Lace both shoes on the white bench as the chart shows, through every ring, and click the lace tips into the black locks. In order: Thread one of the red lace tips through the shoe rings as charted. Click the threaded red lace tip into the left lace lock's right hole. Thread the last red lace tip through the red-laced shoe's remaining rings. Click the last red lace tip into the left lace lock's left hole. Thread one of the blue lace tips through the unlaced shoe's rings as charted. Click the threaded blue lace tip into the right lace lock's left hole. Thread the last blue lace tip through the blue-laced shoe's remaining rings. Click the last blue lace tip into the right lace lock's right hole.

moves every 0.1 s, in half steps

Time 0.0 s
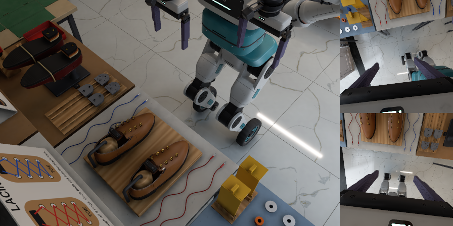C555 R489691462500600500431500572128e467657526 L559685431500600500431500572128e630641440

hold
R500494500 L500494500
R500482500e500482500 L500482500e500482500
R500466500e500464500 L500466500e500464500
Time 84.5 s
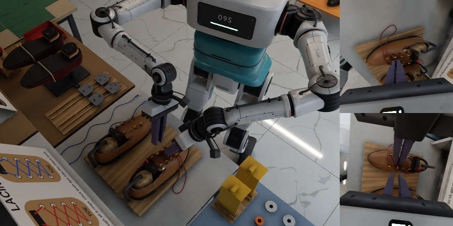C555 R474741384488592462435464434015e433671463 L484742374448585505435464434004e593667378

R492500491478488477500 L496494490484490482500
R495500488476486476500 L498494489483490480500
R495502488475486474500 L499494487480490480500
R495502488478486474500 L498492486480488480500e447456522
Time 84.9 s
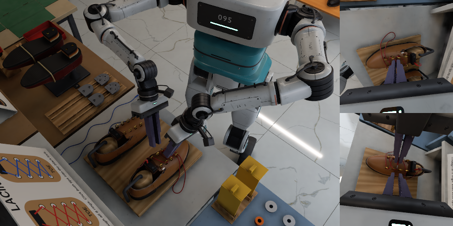C555 R473741381509584446435464434015e424677477 L484740372461591489435464433004e583658380

R492502488479488476500 L497492487480488480500e443460526
R492502488480490480500 L498494489480490480500e446470526
R494504490484492485500 L498494489483492483500e452478523
R494506490489494491500 L498496491485492486500
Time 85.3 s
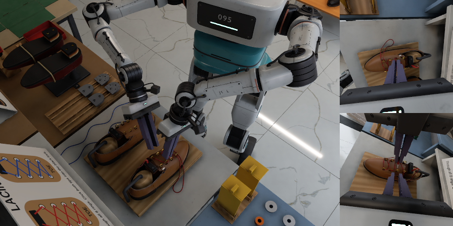C555 R471742379524574437435464434015e420683487 L483739369475593474435464433004e572651386

R494510490495498494500 L498502494487494488500
R498516489497500497500 L496506495491496489500
R501520489 L495512497492496491500
R503518492 L496512498493496495500
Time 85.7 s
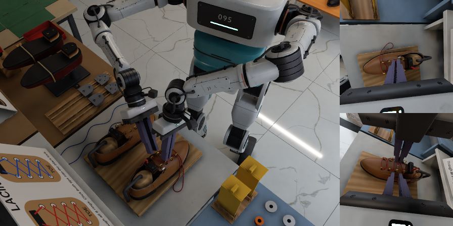C555 R471745377526572436434464434015e421685487 L482741368483593467434464433004e564651390

hold
hold
hold
hold
R500502497 L495504504503502500500
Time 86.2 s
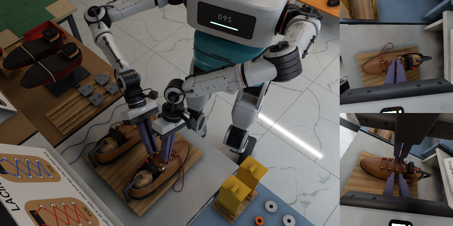C555 R471746376525572435434464434015e421686487 L482741368483592466435464433004e563651390

R502502496 L490508506505502503500
R505502496 L487508509505502506500
R503502497 L487508509507504508500
R503502497 L487508509507504508500
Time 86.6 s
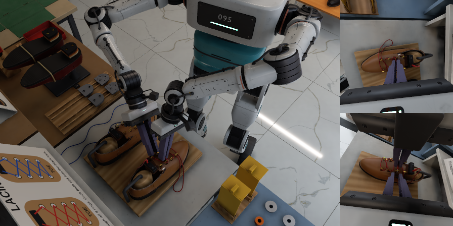C555 R471746376525572436434464434015e421686486 L479743370479593470435464433004e564653389

L490508506507504508500
R502500499 L493504504
hold
hold
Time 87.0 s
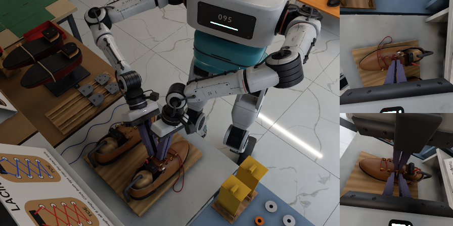C555 R472746375525572436434464434015e422686485 L478744371476593473435464434004e565654388

hold
R500500500500500500485
hold
hold
R500502500
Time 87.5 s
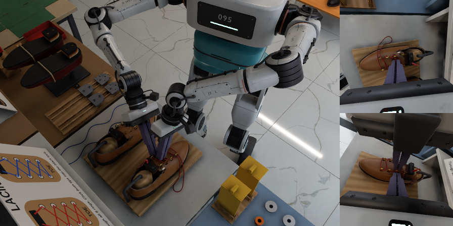C555 R472746375525572435434464434002e422686485 L478744371476593473435464434004e565654388

hold
hold
L500500500500500500514
L500500500500500500508
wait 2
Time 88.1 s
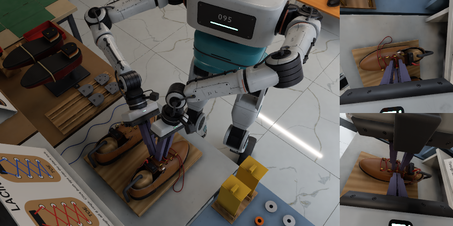C555 R472746375525572435434464434002e422686485 L478744371476593473435464434017e565654388

R497502503503500503500 L503496500505502503500
R491502508504502505500 L506488500511506509500
R488500510508504506500e499482496 L504486502516508515500
R485500516513506512500 L499488508520510520500
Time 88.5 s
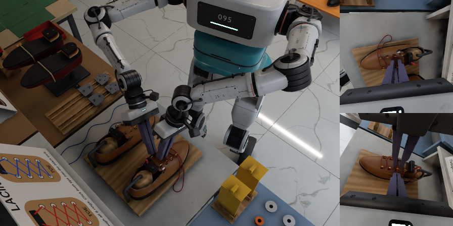C555 R470747376523574437434464434002e421684485 L479742371471593479434464434012e571655385

R482500519519508518500 L490490516521512521500
R480498520521512521500 L480492525521512521500
R483492520521512521500 L471496528522512523500
R484490519521512521500 L470502526522512523500e519542489
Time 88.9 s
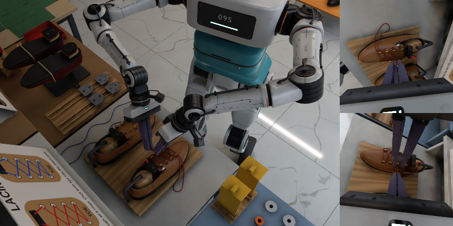C555 R467746381508584447435464433002e423679479 L475740375455589497434465434012e579663380

R488488516522512523500 L475512519521510521500
R492484515524512524500 L477524510519510518500
R499484511519510518500 L484526500513508515500
R500492506508506509500
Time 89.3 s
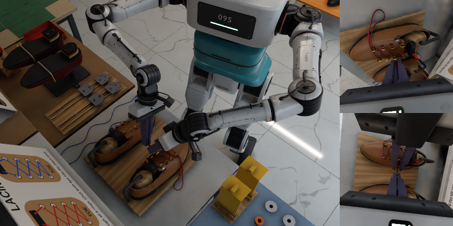C555 R464743384488592463435464433002e428673470 L470744379442580515434465434012e582675379

hold
L500500503500500500500
hold
L500500500
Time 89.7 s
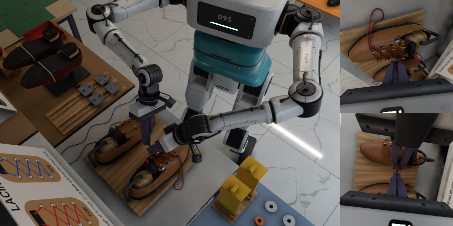C555 R464742385486592463434464434002e429672469 L470744379441579516434464434012e582675379

hold
R502502499
hold
hold
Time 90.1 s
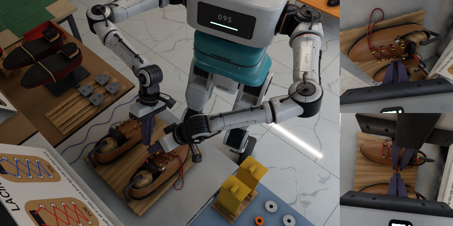C555 R464743384487592463434464434002e429673469 L470744379441579516434464434012e582675379

hold
L500500500500500500488
hold
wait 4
R500500500500500500514
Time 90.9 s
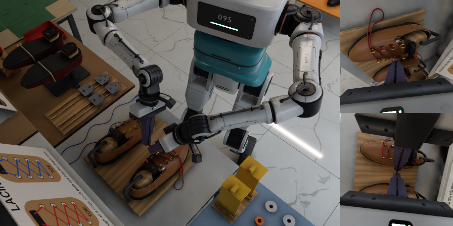C555 R464743384486592463434464434002e429673469 L470744379441579516434464434004e582675379

R500500500500500500513
hold
hold
hold
R500500500
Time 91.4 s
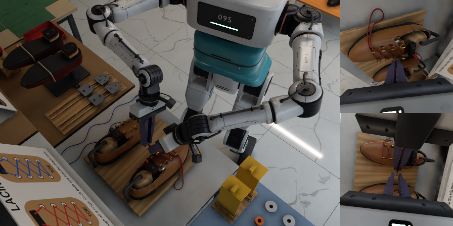C555 R464743384486592463434464434015e429673469 L470744379441579516434464433004e582675379

R500492506501500502500 L506492500497498497500
R497480515504502505500 L514478501495496494500
R497474515504502505500 L519472497493496492500
R500480506505502503500 L518480490
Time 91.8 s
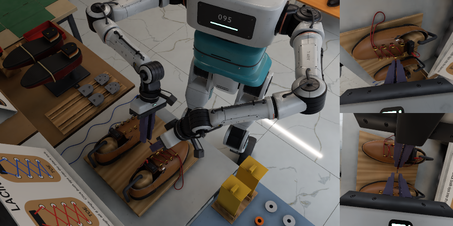C555 R464740386484592465435464434015e429670469 L471741379443581512435464433004e583670379

R505488490 L516490481
R510492475501502502500 L518492471
R514492467501500502500 L522494465
R518492460501500502500 L524496458501500502500
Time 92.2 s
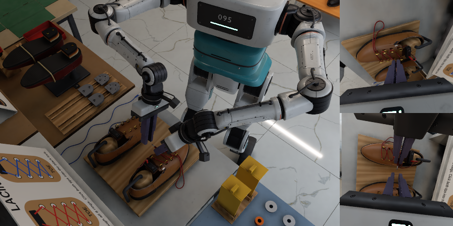C555 R466737382483593467434464433015e432669464 L476739373444582512434465433004e587670378

R521494458501502502500e537492457 L523496453
R523498456e538492459 L523494451501502502500
R523498459501500504500 L523496453503502503500
R522498465501500504500 L520496456501500504500
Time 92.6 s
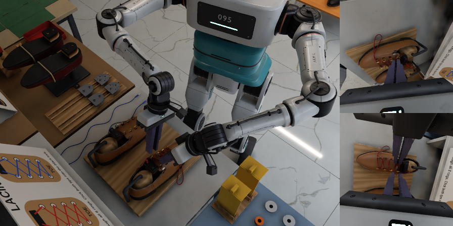C555 R471736373481593469434464433015e441668455 L480738364443581515434465434004e590674378

R520498472508504509500 L517502459505502509500
R516500478517510517500 L512512468516508518500
R515500484522512523500 L510524472522512523500
R512500490522512526500 L506532476524512524500
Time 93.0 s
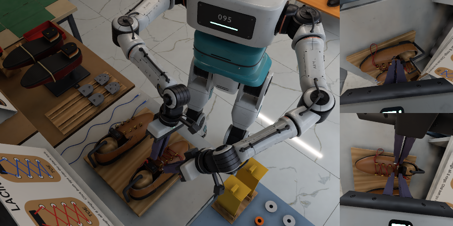C555 R475736368469593482434465433015e456667444 L483740357435571527434465434004e591684378

R509502492517510520500 L498532486517508520500
R505508490508506509500 L492528494509504511500
R499510493501502504500 L493518498
R499506496 L496508501
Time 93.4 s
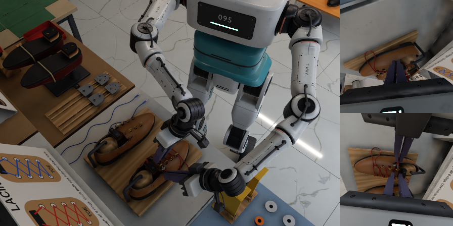C555 R476737366459591491434464433015e469669438 L482746355430562536434465433004e585692381

L498502501
hold
hold
hold
hold
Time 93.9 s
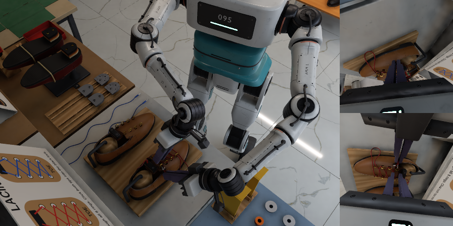C555 R476738366459591491435464433015e469669438 L482746355430562536434465433004e585692381

R498498501
hold
hold
hold
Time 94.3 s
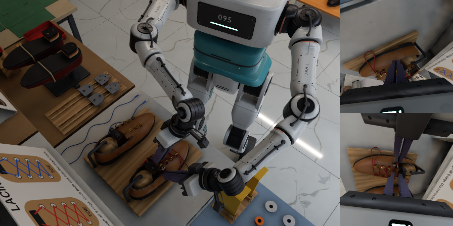C555 R476737366459591491435464434015e468669438 L482746355430562536434465433004e585692381

R500504497 L495498504
R499510496 L491496508
R499512496 L491494511
R499510496 L492494512
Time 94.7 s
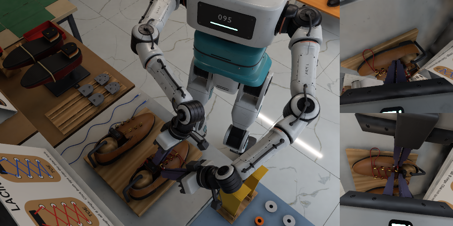C555 R476739365459591491435464433015e469670438 L481745357430562536434465433004e585692380

R500510497 L494494511e506490498
R499508498 L494494508
R499504498 L497496505
R499502498
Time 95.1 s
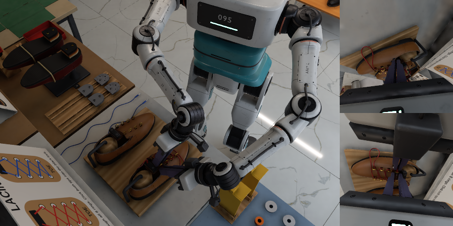C555 R475741365459591491435464434015e470671438 L479744359430562536434465433004e585690380

L500500500
hold
R500500500500500500485
hold
hold
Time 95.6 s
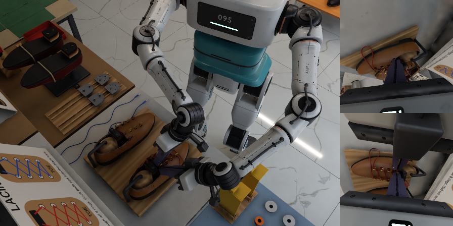C555 R475741365459591491435464434003e470671438 L479744359430562536434465433004e585690380

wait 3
L500500500500500500514
L500500500500500500508
hold
hold
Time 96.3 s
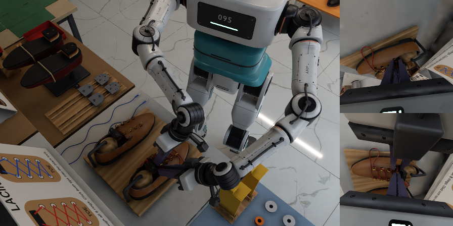C555 R475741365459591491435464433002e470671438 L479744359430562536434465433016e585690380

hold
hold
R498498504 L503496500501500502500
R494494511501502502500 L507488499503502503500
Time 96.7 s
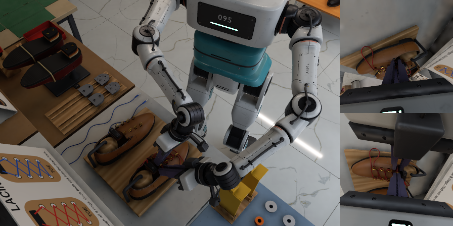C555 R475741365459591491435464433002e469671438 L480744359430562536434465433012e586691380

R489490515504502502500 L508482501504502505500
R486490517504502502500 L504478507504502505500
R486490517499500498500 L495480515499500498500
R487488519492496491500 L486478523491496492500
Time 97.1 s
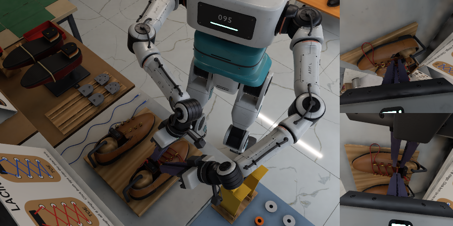C555 R473738368458591492434464434002e465669440 L480740360429560537434464433012e588689379

R486486520493496492500e449478526 L484480527
R484486524504502505500e487480509 L488480523503500503500
R484486524511504509500e503490500 L494482518508504506500
R483486523 L499482511
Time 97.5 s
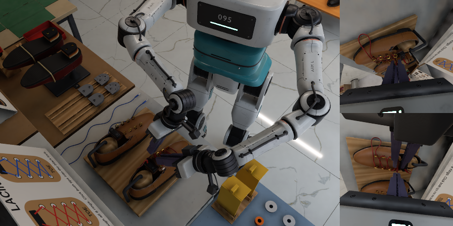C555 R469735373458590492435464433002e459666443 L478735365429561537435464433012e590687379

R481488524 L499484511500500500500
R481488524500502500500 L501480510497498497500
R486486523 L504482507497498497500
R486486523 L502482506497498497500
